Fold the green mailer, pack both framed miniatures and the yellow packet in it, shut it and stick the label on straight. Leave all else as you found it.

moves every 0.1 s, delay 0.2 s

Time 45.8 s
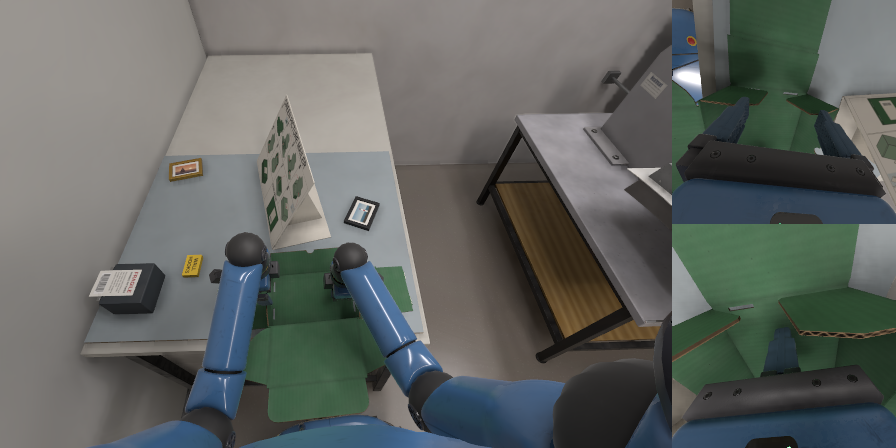C553 R499713346486599508509509401000e541651271 L453692346499598519492481598092e445652258

L499511497498500500500
R500510502 L500512494500500500460
R500500501 L500513491498500500460
R501487500500502501540 L501516490495500499460
R503466501499511501540 L500517491491500499460
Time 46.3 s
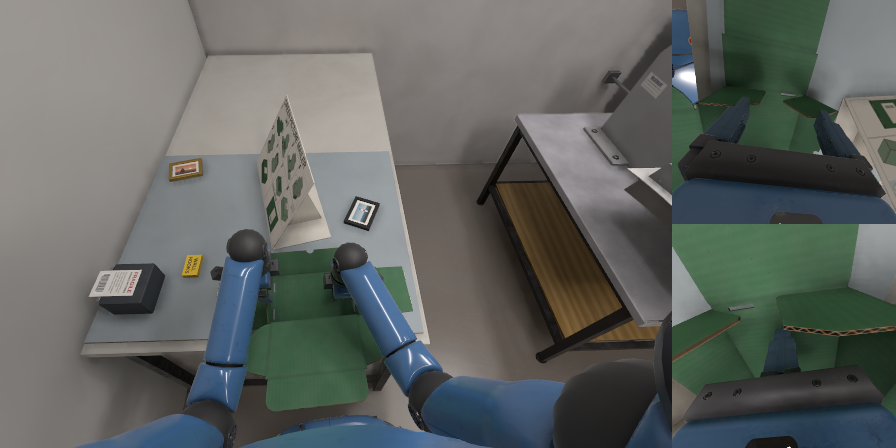C553 R499713346486599507509509401000e541651270 L453693347498599516491484598090e445651260

R507453501499521501540 L500517492487500499467
R512455503498526501540 L499516496490500499500
R519463505498527501540 L499514500495500499500
R529475507498527500540 L499513500
R538487508498526500537
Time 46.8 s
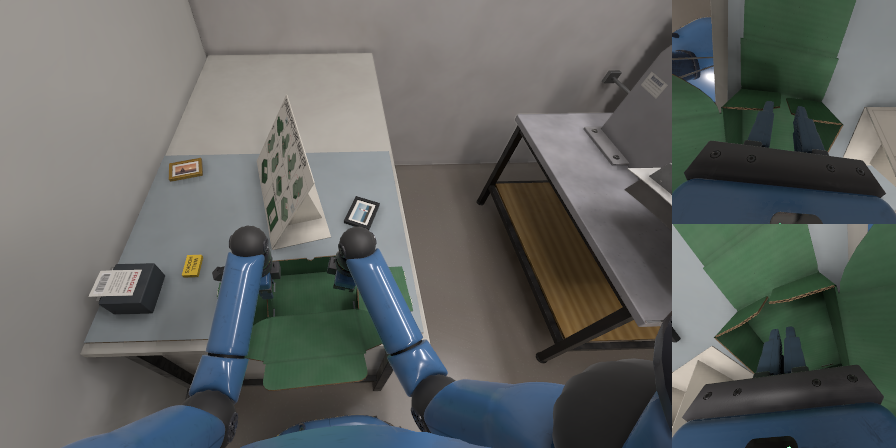C553 R503694346487599510477507403016e542652269 L453697343500600502492498600030e445650264

R546496509498527500500
R552502510497528500500 L499513501
R554507510497528501500
R553512509498528500500
R551520508498529500500
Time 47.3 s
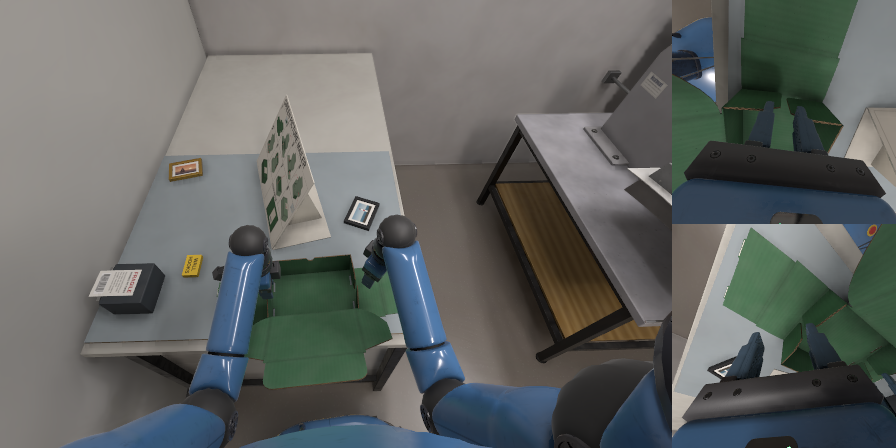C553 R527689349492599512432503427060e546652268 L453697343500600501492499600029e445650265

R548526507498529500500
R544529506498527500500
R540529506498524500500
R533526505498521499500
R525520504499517499500
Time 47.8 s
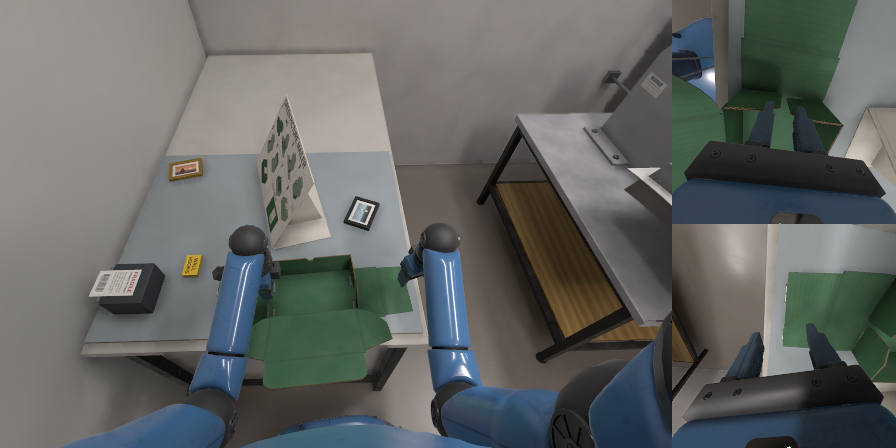C553 R554701351496599512404500471060e550653266 L453697343500600501492499600029e445650265

R514512504500509500500
hold
R499501503499500499500
hold
hold
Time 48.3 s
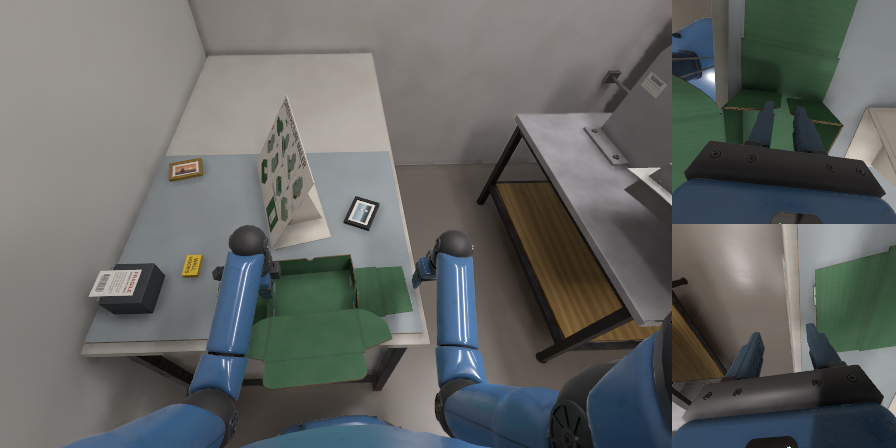C553 R563708352499599511400500491060e552652267 L453697343500600501492499600029e445650265

R499501502500500500500
hold
R499505502 L499513501498500500500
R499513502 L499513500496500500500
R499517503
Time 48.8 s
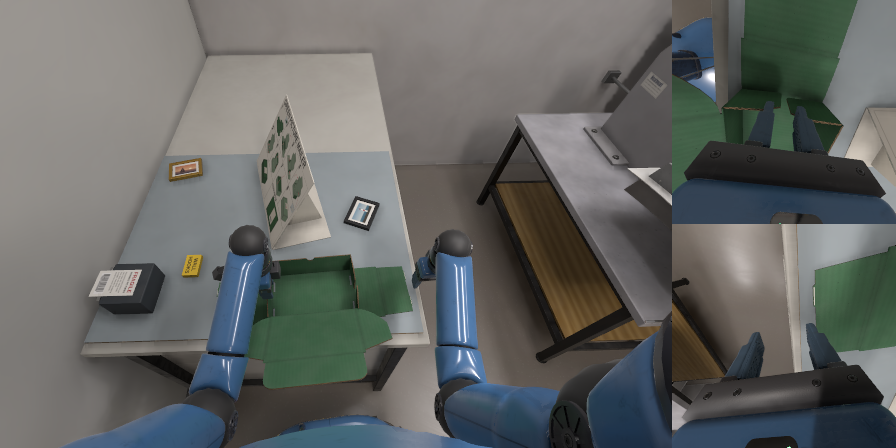C553 R563707352499599511400500491060e552652267 L453697343500600501492499600029e445650265

R499515503 L499514500
R500511503 L499515501498500500500
R500507502
R497504503 L499514501
R492502502
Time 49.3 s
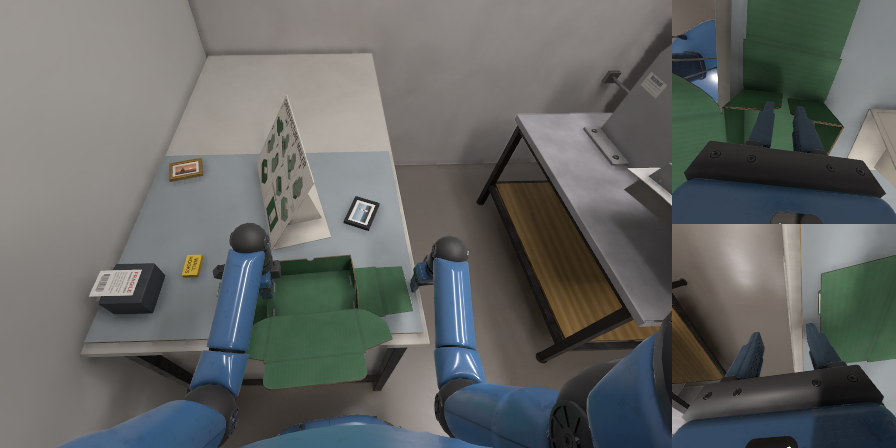C553 R563714352499599511400500491060e552652268 L453698343500600498492502600028e445650266

R489502502
R491502502
R494499502500500500500
R495493502
R494487502
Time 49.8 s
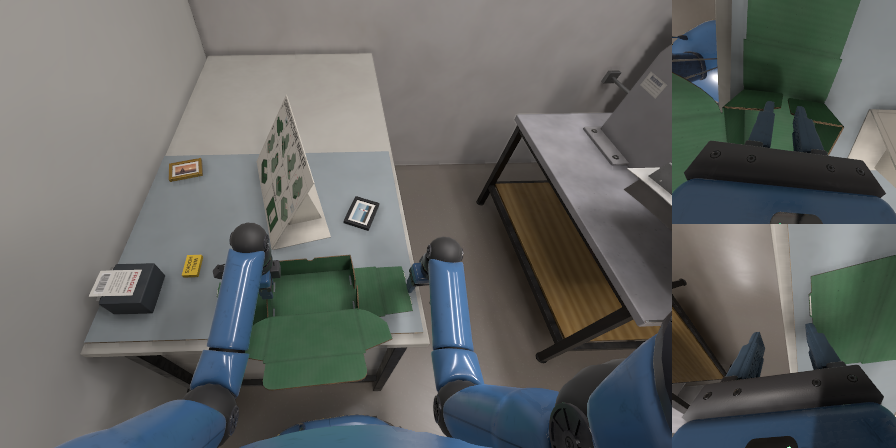C553 R560714352500599511400501491059e551652267 L453697343500600498492502600029e445650267

R492483502
R489481502
R486480501500500501500
R482483501
R479488501
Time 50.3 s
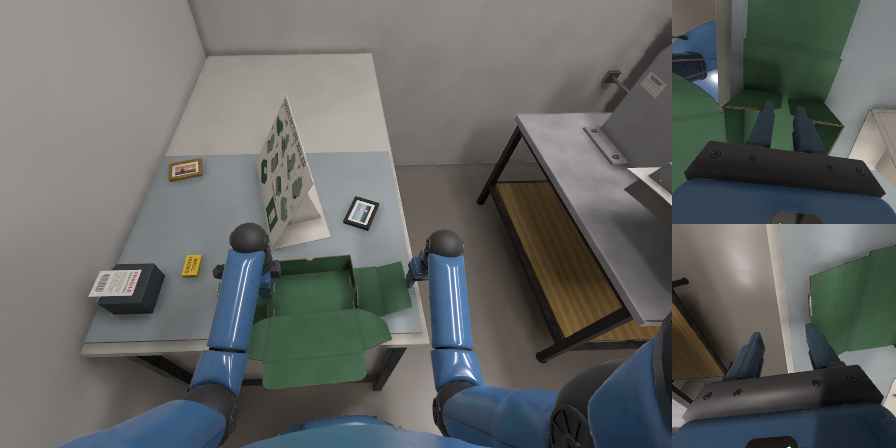C553 R558705352500599511400501491059e550653267 L453697343500600498492502600029e444650267

R477497501
R478510501
R480523500500500500500
R483529501
R486529502
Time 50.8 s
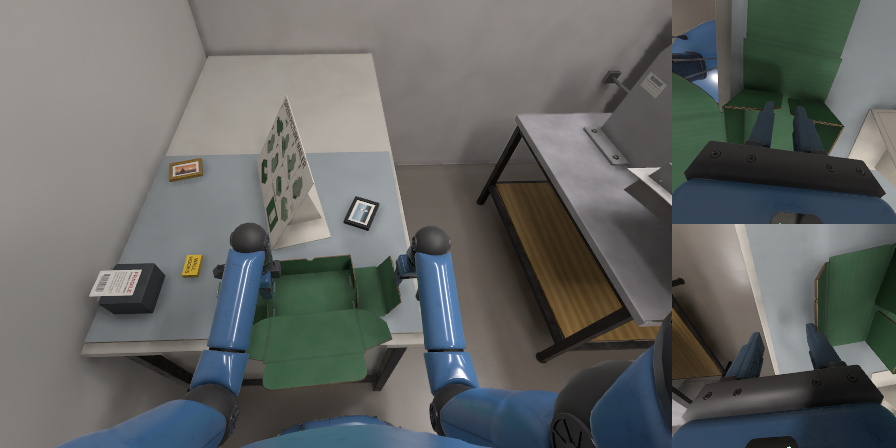C553 R548703351499599512400500491060e549653266 L453697343500600498492502600029e445650267

R490523502
R492514502
R493506502
R494498502501500500500
R495490502502500500500
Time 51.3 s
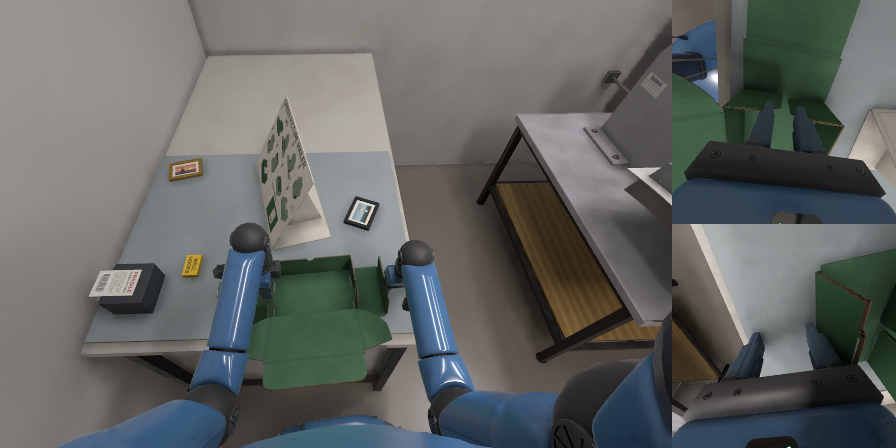C553 R543714350499599512400500491059e548653264 L453697343500600498492502600029e445650267

R493484502502500500500
R491479501502500501500
R486475501503500501500
R481474501503500500500
R477475500503500500500
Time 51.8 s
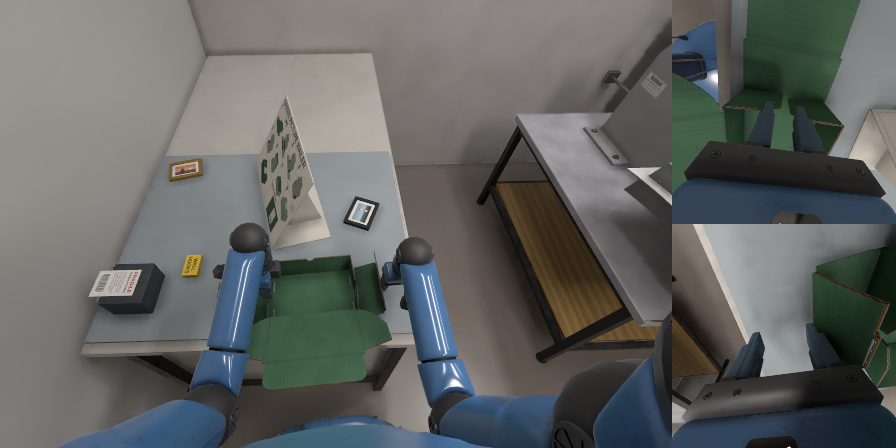C553 R541707350499599516400500492059e548653262 L453697343500600498492502600028e445650266

R474478500503500501500
R471481500503500501500
R468484500503499501500
R468487500502499500500
R469491500501500500500
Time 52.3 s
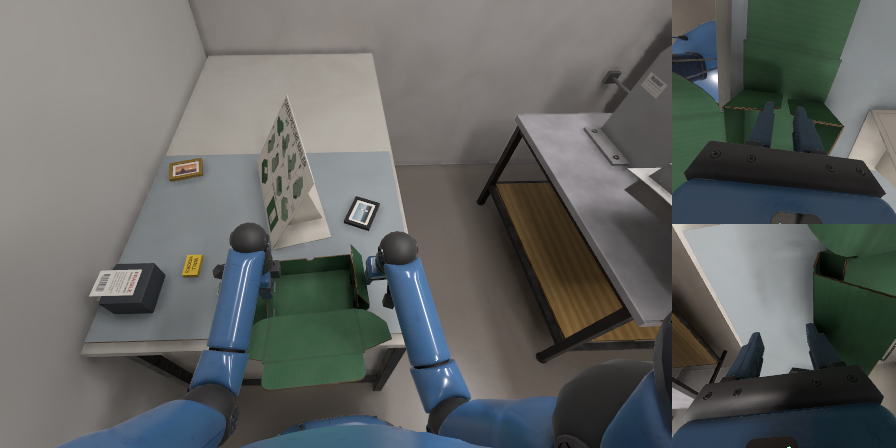C553 R527693349498597523400500491060e547653261 L453697343500600498492502600029e445650267

R471496501
R474502501
R478509501
R483515501
R488518502498500500500
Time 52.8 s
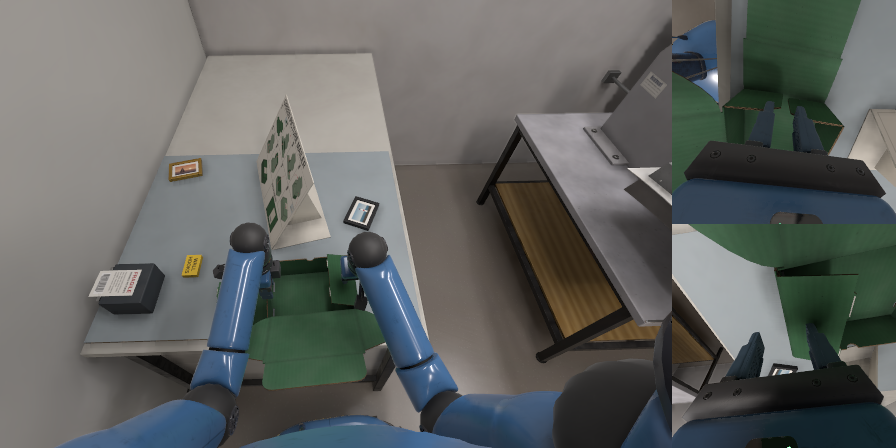C553 R512690347498597525400501491060e544653263 L453697343500600498492502600029e445650267

R495519503496500500500
R500519503494500500500
R503518503492500500500
R503513503493500499500
R501507504
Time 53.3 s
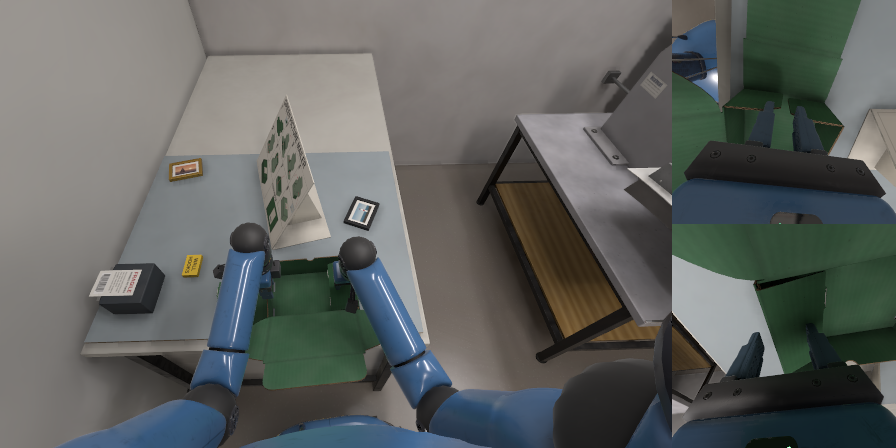C553 R509698347498598519400500491060e543653265 L453697343500600498492502600029e445650267

R500503504
hold
hold
hold
R501508498493500499473 L499515500498499500497
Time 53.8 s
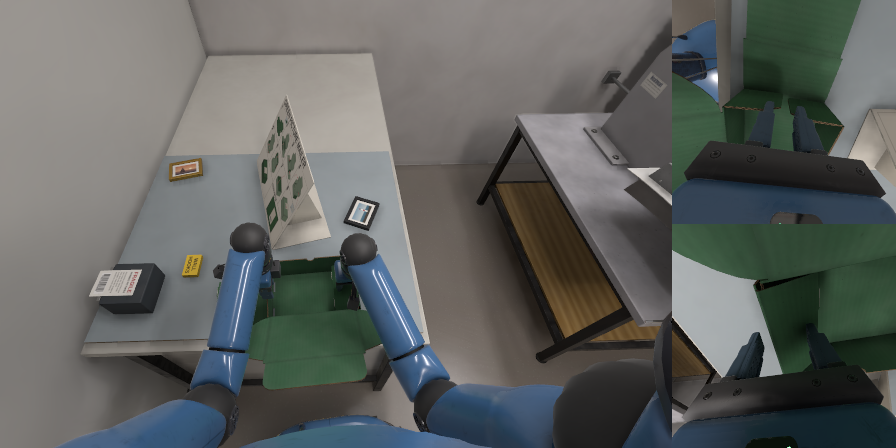C553 R510700347499599514400500491060e542652267 L453697343500600498492502600029e445650267

R503513494486500498462 L499515500498499499495
R504513494482500498500
R507512494479500497462 L498516500498500500500
R505508496479500497500
R505506495480500497500
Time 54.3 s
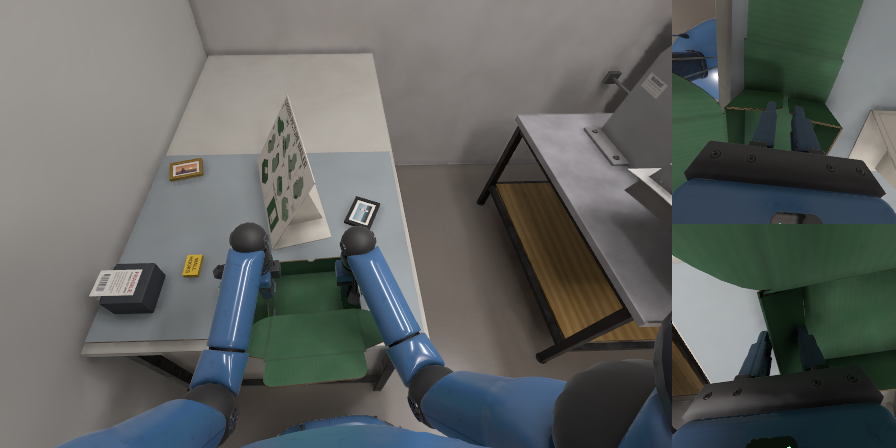C553 R511704344500600494400499491031e541651273 L454698343501600497491503600021e445650266

R504507494482500497500 L500513501
R503509493483500497490
R503508494489500498500 L500513501499499500500
R502508495494499498500
R502511494492499497500
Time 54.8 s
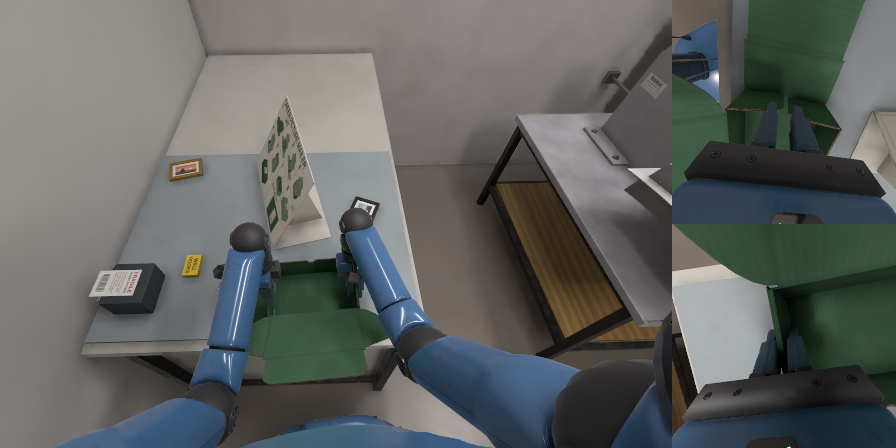C553 R512705342501593464400498492015e537645288 L453698343500600496492504600021e445649267

R502514493489500497495
R501517494489500497500
R501519496492500498500
R501519497
R501519498497500500500
